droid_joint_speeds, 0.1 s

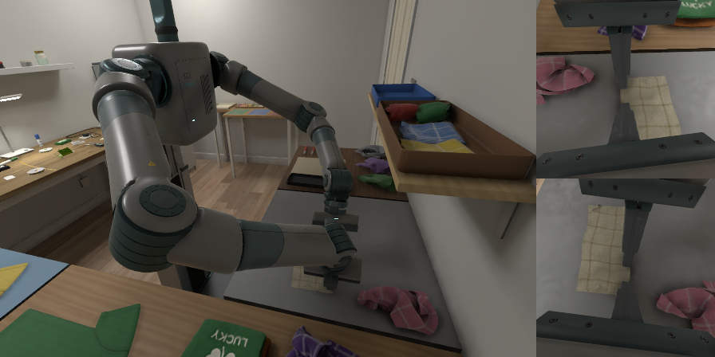R joints 63 48 -94 87 -85 51 -59, 590 -254 777, 0 40 -92, 100 0 0, 0. L joints 66 1 -99 69 -101 49 -15, 585 -189 779, 0 -42 -91, -99 -11 5, 0. Torso joints 792. Camera 591 -769 1377, -27 85 -46, 96 28 -5

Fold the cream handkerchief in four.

[0.00, 0.00, 0.00, 0.00, 0.00, 0.00, 0.00, 1.00, 0.01, 0.23, -0.02, 0.26, -0.06, -0.02, 0.05, 1.00, 0.000]
